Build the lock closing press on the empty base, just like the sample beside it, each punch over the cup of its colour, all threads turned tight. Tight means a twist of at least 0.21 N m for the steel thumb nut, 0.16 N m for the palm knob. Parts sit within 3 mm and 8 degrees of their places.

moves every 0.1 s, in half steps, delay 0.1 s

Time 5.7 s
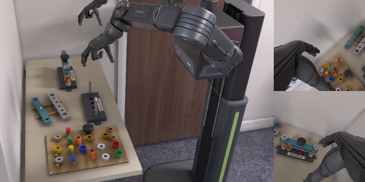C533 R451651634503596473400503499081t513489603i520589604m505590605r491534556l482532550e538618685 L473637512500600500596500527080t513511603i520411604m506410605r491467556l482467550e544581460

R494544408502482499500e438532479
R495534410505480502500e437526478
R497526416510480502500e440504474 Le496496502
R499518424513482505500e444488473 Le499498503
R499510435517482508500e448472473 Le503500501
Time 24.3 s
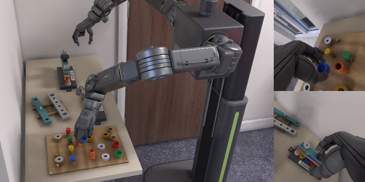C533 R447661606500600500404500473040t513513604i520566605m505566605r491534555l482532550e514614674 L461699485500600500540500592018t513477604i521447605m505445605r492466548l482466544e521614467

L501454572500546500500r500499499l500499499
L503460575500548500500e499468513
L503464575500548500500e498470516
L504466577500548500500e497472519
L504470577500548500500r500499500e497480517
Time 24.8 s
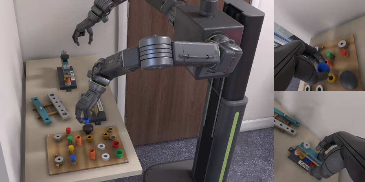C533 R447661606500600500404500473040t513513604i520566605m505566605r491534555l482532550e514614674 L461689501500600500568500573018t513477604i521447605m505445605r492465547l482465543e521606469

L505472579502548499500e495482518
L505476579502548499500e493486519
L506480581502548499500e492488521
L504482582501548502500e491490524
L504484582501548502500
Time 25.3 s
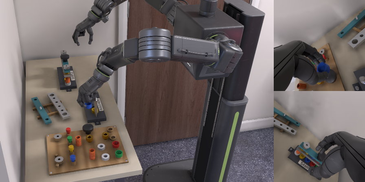C533 R447661606500600500404500473040t513513604i520566605m505566605r491534555l482532550e514613674 L462684518501600499590500545018t513477604i521447605m505445605r492464547l482465543e520602473

L504488582500548500500
L505494583502548499500
L505502583502548499500e484518518
L506510581502548499500e481544511
L505520579501548502500e479560507
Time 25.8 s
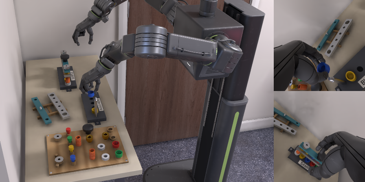C533 R447661606500600500404500473040t513513604i520566605m505566605r491534555l482532550e514614674 L463683536501600499599500510018t513477604i521447605m505445605r492464547l482465543e517602479

L505542570501542502500e476574511
L503568556501534502500e478588510
L503588536503522501500e481596511
L504598518e487586510
L504584505e491570509
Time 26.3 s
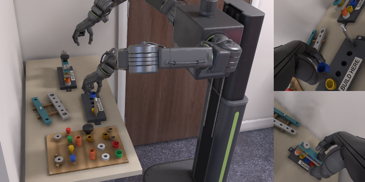C533 R447661606500600500404500473040t513513604i520566605m505566605r491534555l482532550e514613674 L463695549500600499599500484018t513477604i521447605m505445605r492464547l482465543e513617481

L504564500e499556503
L504536498e499540503
Le500522500
Re496504495
L501500497500500500500
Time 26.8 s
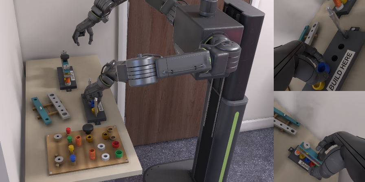C533 R447662606500600500404500473040t513513604i520566605m505566605r491534555l482532550e514614674 L463706549500600500599500484018t513477604i521447605m505445605r492464547l482465543e512628482

hold
hold
hold
L502500499
L500504500
L500508500i498508497m500507497r500499500
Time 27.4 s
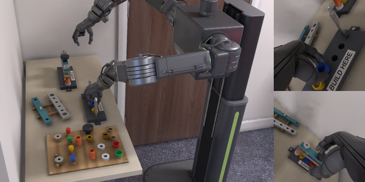C533 R447661606500600500404500473040t513513604i520566605m505566605r491534555l482532550e514614674 L463706549500600500599500483018t513477604i521447605m505445605r492464547l482465543e512628482

L502512499
L502512499
L504512498
L502510499
hold
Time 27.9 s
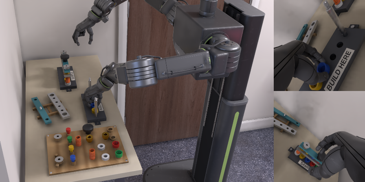C533 R447661606500600500404500473040t513513604i520566605m505566605r491534555l482532550e514614674 L463709549500600500599500484018t512478604i520448605m506446605r492464547l482465543e512630482

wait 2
Lt501489498i499505499m500504499
L502500499t500496500i500502500m500502500
Lt500501500i500499500m500499500
L504498498i500499500m500499500
L504486498t500501500i500498500m500498500
L504466498t500499500i500501500m500501500
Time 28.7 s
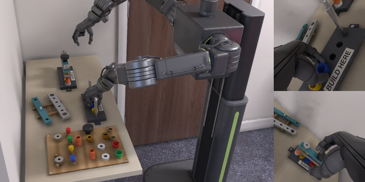C533 R447661606500600500404500473040t513513604i520566605m505566605r491534555l482532550e514614674 L463709549500600500599500484022t512480604i520446605m506445605r492464547l482465543e512630483

L502432499t500502500i500498500m500498500
L503404497t500505500i500492500m500494500r500500501l500500501
L509392485t500506500i500491500m500493500r500502505l500500503e513430475
L518398466500498500500t500503500r500501503l500501503e522430462
L532418435500496500500r500502505l501502505e539436436
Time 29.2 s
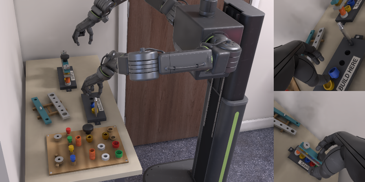C533 R447661606500600500404500473040t513513604i520566605m505566605r491534555l482532550e514613674 L463693548500600500599500484034t512485605i520439605m506438605r492465550l482465545e513622479

L545444405r500501504l501502503
L556470385499494498500r500501504l500500502
L560492375499494498500l500500501
L562510374499494498500l500500501e587500400
L560522375499494498500e591508409
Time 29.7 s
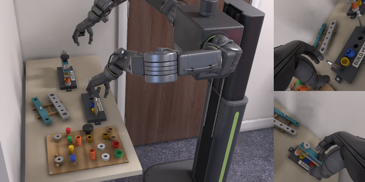C533 R447661606500600500404500473040t513513604i520566605m505566605r491534555l482532550e514614674 L473684527500600500599500487035t512485604i520437605m506437605r492466555l482467549e525613462

L560530375499494498500l500500501e598514415
L561536376499494498500e605522420
L560542379500494500500e607526430
L556548385e610536438
L549548399500496500500e598546454
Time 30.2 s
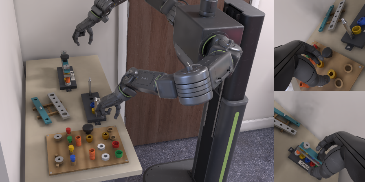C533 R447661606500600500404500473040t513513604i520566605m505566605r491534555l482532550e514614674 L485691501500600500600500491035t512485604i520437605m506437605r492466555l482467550e546616443

L540548418e581544466
L526540447
L516532471
L507520490
hold
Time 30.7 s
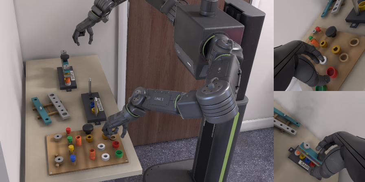C533 R447661606500600500404500473040t513513604i520566605m505566605r491534555l482532550e514613674 L491700487500600500600500493035t512485604i520437605m506437605r492466555l482467550e562624435

hold
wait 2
L502498499
L502504499
L502514499
L503528501
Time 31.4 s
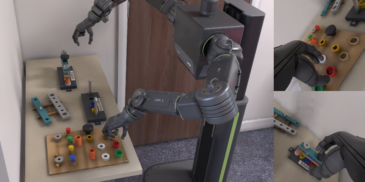C533 R447661606500600500404500473040t513513604i520566605m505566605r491534555l482532550e514613674 L491701487500600500600500493035t512485604i520437605m506437605r492466555l482467550e562625435

L503538501
L503540501t501495500i500505500m499505500
L502532499
L503520501t500495500i500506500m500505500
Lt500495500i500506500m500505500
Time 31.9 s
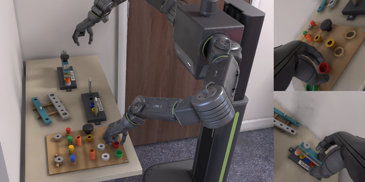C533 R447661606500600500404500473040t513513604i520566605m505566605r491534555l482532550e514613674 L491708487500600500600500493027t513481605i520442605m505441605r492466555l482467550e560628436

Lt500496500i500506500m500505500
L502500499t500496500i499501500m500505500
Lt500497499i499503499m500501499
Lt501491497i499506498m500503498r500500498l501500499
L502492499t501489497i499507498l501500498
L503476501m500505498r500500497
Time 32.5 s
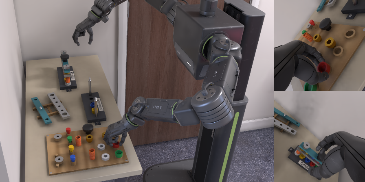C533 R447661606500600500404500473040t513513604i520566605m505566605r491534555l482532550e514613674 L491709487500600500600500493020t513478604i520445606m505445605r492466554l482467549e560629436

L496450511i499507498m500504499l500500498e494472501
L489424529r500500498l500500498e485458505
L478408554r500500498l500500498e459452516
L467408578
L458418598r500500498l500500498
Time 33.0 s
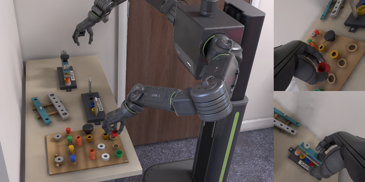C533 R447661606500600500404500473040t513513604i520566605m505566605r491534555l482532550e514613674 L489696493500600500600500493020t512478604i520445605m505445605r492467551l482467546e558623437

L453430611t501488497i499507498m500505498r500500498
L450442619t502487497i498508498l500499498e388464572
L450454623t502485496i498509498m500506498r500499498e388468583
L449464626e392476592
L447474627l500499499e397488603
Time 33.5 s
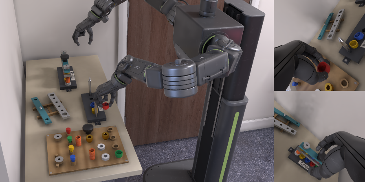C533 R447661606500600500404500473040t513513604i520566605m505566605r491534555l482532550e514614674 L478683517500600500600500493019t512477604i520445606m506446605r492466548l482466544e537615449

L445486627i499509497r499499499e407496605
L445496627e415506613
L446512625e424518615
L449530621e433534615
L456554603e447548603
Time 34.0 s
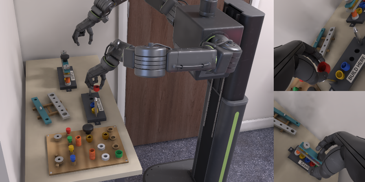C533 R447661606500600500404500473040t513513604i520566605m505566605r491534555l482532550e514614674 L466682544501600499600499493019t512477604i520446605m506446605r491465547l482465543e518614472

L468580576e462560583
L482596543
L493600519
L499586503
L503564497
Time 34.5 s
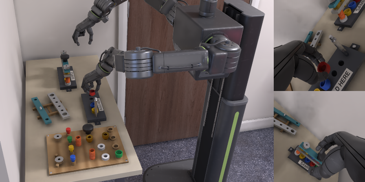C533 R447661606500600500404500473040t513513604i520566605m505566605r491534555l482532550e514614674 L461699558501600500600499493019t512477604i520446605m506446605r491465547l482465543e510626489

L503538497
L504518498t502490498i499506499m499504499r500499500
hold
Li499506498
Li499507498
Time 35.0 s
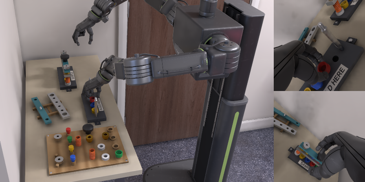C533 R447661606500600500404500473040t513513604i520566605m505566605r491534555l482532550e514614674 L461706558500600500600500493019t512477604i521445606m505446605r491464547l482465543e510632490

hold
L501500497
L500504496
L500508496
L501512497
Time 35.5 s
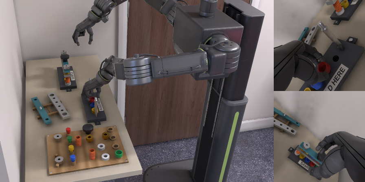C533 R447661606500600500404500473040t513513604i520566605m505566605r491534555l482532550e514614674 L461706557500600500600500493019t512478604i521445606m505446605r491464547l482465543e510632490

L502512499
L502512499
L502510499e499500507
Le500500504
hold
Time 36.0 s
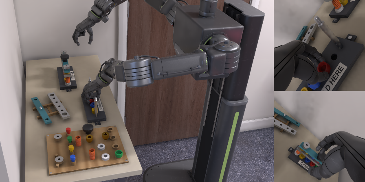C533 R447661606500600500404500473040t513513604i520566605m505566605r491534555l482532550e514614674 L461709557500600500600500493019t513478605i521446606m505447605r491464547l482465543e510634490

hold
Lt502488497i498507498
L503500497t502486496i498508497m500504498
Lt502485495i498509497
hold
Lt501493498i499505499m500502499
L501498497t500500501i500501500m500500501
Lt500501500i500499500m500499500
L502498499t500501500i500498500m500498500
L502492499t500502500i500498500m500497500
L502478499t500502500i500497500m500497500
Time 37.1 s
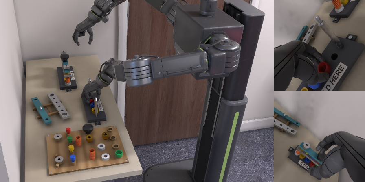C533 R447661606500600500404500473040t513513604i520566605m505566605r491534555l482532550e514613674 L461709557500600500600500493022t512480604i520444606m505445605r491464547l482465543e510634490

L503454497t500505500i500494500m500495500r500500501l500500501
L506426493i500494500m500494500l500502502e499450487
L514410476r500502505l500501502
L524406450500498500500t500501500r500501503l501501504
L535414423499496498500l500500503
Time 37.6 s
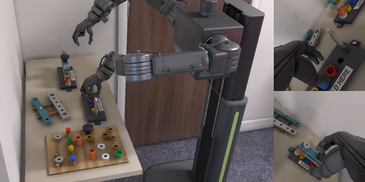C533 R447662606500600500404500473040t513513604i520566605m505566605r491534555l482532550e514614674 L461699556500600500600500493034t512484604i520437606m505438605r491465549l481466545e510627488

L545428399499494498500r500500502e544448408
L550446388499492498500l500500501e556452400
L552458380500492500500m501500500l500500501
L553472378500492500500r500500502
L554478377499492498500l500500501
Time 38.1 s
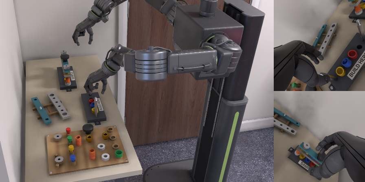C533 R447661606500600500404500473040t513513604i520566605m505566605r491534555l482532550e514614674 L469684536500600500600500497035t512485604i520436606m505437605r492466553l481466548e520616468

L555488374499492498500r500500502e592490406
L555494374499492498500l501500501e600492411
L555502374499492498500e607500417
L556508376499492498500e614510422
L556516376499492498500l500501501e618520432
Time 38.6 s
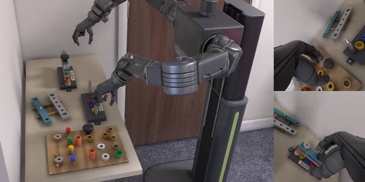C533 R447661606500600500404500473040t513513604i520566605m505566605r491534555l482532550e514614674 L480681510500600500600500502035t512485604i520436606m506437605r492466555l482466549e540614447

L554524377500492500500e620524444
L552536382500492500500
L549548390500492500500
L542560407
L532568429499496498500e557544485
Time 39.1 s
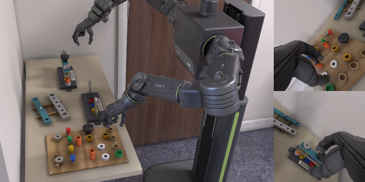C533 R447661606500600500404500473040t513513604i520566605m505566605r491534555l482532550e514614674 L490687484500600500600500508035t512485605i520436606m506437605r492466555l482467550e565619435

L520564456
L513550479
L506532493498498501500
hold
hold
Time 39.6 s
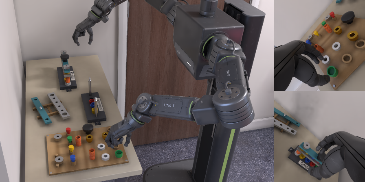C533 R447661606500600500404500473040t513513604i520566605m505566605r491534555l482532550e514613674 L495699474501600500599499510035t512485605i520436606m506437605r492466555l482467550e573626433

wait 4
L501498502
hold
hold
hold
L501510502
L501522502
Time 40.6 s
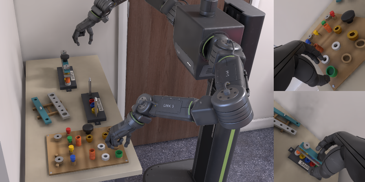C533 R447661606500600500404500473040t513513604i520566605m505566605r491534555l482532550e514613674 L494700474500600500599500511035t512485605i520436606m506437605r492466555l482467550e572626433

L501536502
L503544501t500497500i500504500m500502500
L503540501t500495500i500506500m500505500
L503528501t500495500i500506500
L503514501t500495500i500506500m500505500
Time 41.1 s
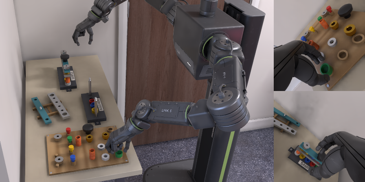C533 R447661606500600500404500473040t513513604i520566605m505566605r491534555l482532550e514613674 L494707475500600500599500511030t512482605i520440606m506439605r492466555l482467550e570629434

Lt500496500i500506500m500505500
Lt500496500i500506500m500505500
L502500499t500499500i499502499m499500500
Lt501493498i499504498m499501499l501500499
L502498499t502487496i499506498m500504498r500500498l501500498
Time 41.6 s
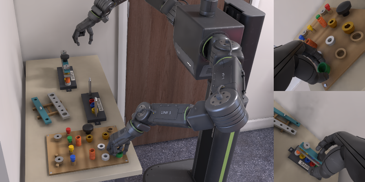C533 R447661606500600500404500473040t513513604i520566605m505566605r491534555l482532550e514613674 L494709475500600500599500511021t512479605i520446606m505445605r492466555l482467550e569630434

L503486501t502484496i499508498m500506498
L500468504i499509498m500506498r500500498l501500498
L492440521i498510497r500500498l501500498e495474498
L484420542t501486496m500506498r500500498e475468503
L473414571r500500498l500500498e448462510
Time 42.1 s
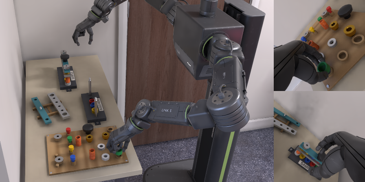C533 R447661606500600500404500473040t513513604i520566605m505566605r491534555l482532550e514613674 L494705476500600500599500511019t512477604i521445606m505445605r492466553l483467548e570628433

L465420593e419462521
L459432608r500500498l500500498
L455442614
L453452620r500500498l500499498
L454460623e383476566
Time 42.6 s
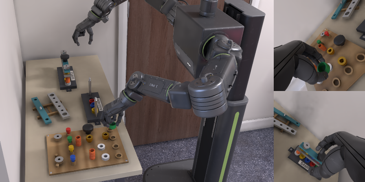C533 R447661606500600500404500473040t513513604i520566605m505566605r491534555l482532550e514614674 L486688494500600499599500511019t512477604i520446606m505445605r492466550l482467545e553621439

L453466624e383478581
L452472627501502502500t502486496r500499499l500499499e392482586
L452478627e396476601
L452484627e405470611
L452490627e414462622
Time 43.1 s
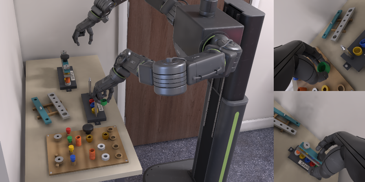C533 R447661606500600500404500473040t513513604i520566605m505566605r491534555l482532550e514613674 L476682521500600500599500510019t512477604i520446606m505445605r492466548l482466543e529616456

L451496625r499499499l500499500e426468628
L451504625e436490625
L452512622e446508623
L453528620
L458544611e461562609
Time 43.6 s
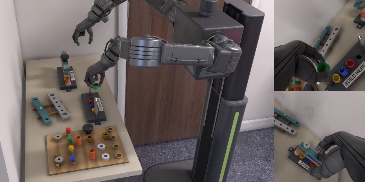C533 R447661606500600500404500473040t513513604i520566605m505566605r491534555l482532550e514614674 L465681549500600499599500510019t512477604i520446606m505445605r491465547l482465543e513612483

L466566585e472594580
L479584556e486612552
L489594525e498620525
L498592505e508612507
L501572497e511590500
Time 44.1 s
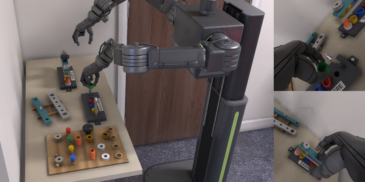C533 R447661606500600500404500473040t513513604i520566605m505566605r491534555l482532550e514613674 L459695566501600500599499510019t512477604i520446606m505445605r491465547l482465543e508629500

L502550495e510562498
L503526497t503485496r500499500
hold
hold
hold
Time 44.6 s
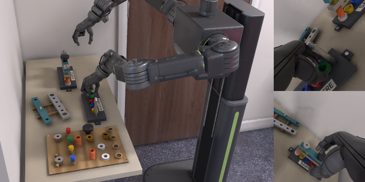C533 R447661606500600500404500473040t513513604i520566605m505566605r491534555l482532550e514614674 L458706566500600500600500510018t512477604i520446606m505447605r491464547l482465543e509642500

hold
hold
L503500497
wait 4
L503502497
L502506495e506520495
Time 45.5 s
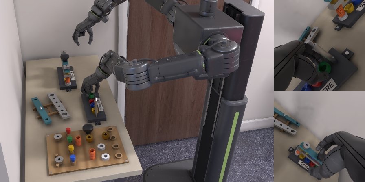C533 R447661606500600500404500473040t513513604i520566605m505566605r491534555l482532550e514614674 L458706566500600500600500510018t512477604i520446606m505447605r491464547l482464543e509642500

L501510493e507526497
L502510495e508532499
L503512497e508528499
L503512497500500500500e506522499
Le504516500
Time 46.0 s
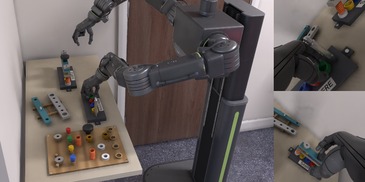C533 R447661606500600500404500473040t513513604i520566605m505566605r491534555l482532550e514613674 L458709565500600500599500510018t512477604i520446606m505447605r491464547l482464543e511646499

hold
hold
hold
Lt501492498i499505499m500502499
L502500499t500499500i500500501m500500501
Lt500501500i500499500m500499500
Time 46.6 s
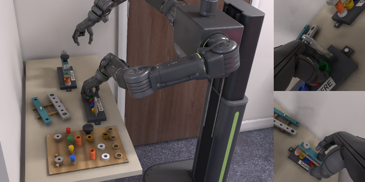C533 R447661606500600500404500473040t513513604i520566605m505566605r491534555l482532550e514614674 L458709565500600500600500510019t513478604i520445606m505447604r491464547l482464543e511648498

L502496499t500501500i500499500m500498500
L504486498t500502500i500498500m500497500
L503468497t500499500i500501500m500501500e492470497
L506442484t500504500i500495499m500495500e486432484
L511418466t500505500i500493499m500493500r500500503l500501501e485396467
